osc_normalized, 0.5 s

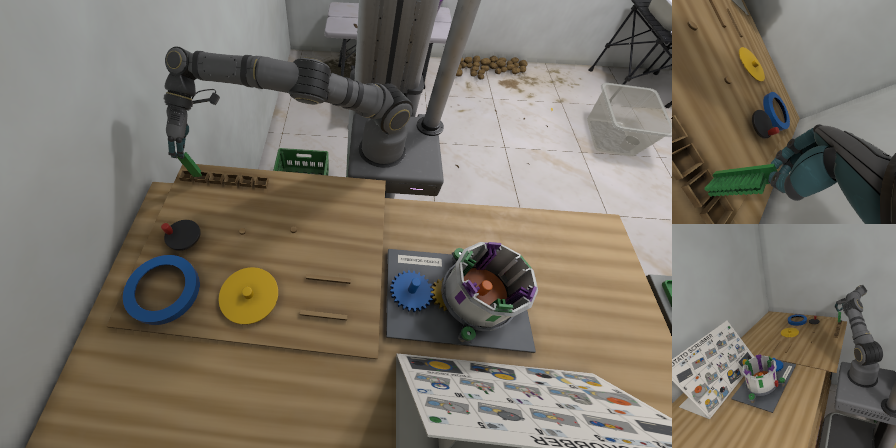R 246 -545 971, 15 -28 -95, 99 7 14, 1, tips 13 31 103, 20 45 105, 5 44 104. Base. Camera 830 -87 1621, -53 -4 -85, -8 100 0

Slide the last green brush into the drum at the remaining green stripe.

[0.211, 0.687, 0.183, -0.045, -0.010, 0.429, 1.00, -0.012, 0.017, -0.007, -0.004, -0.029, -0.011, 0.000, -0.015, -0.009, 0.000, 0.000, 0.000]
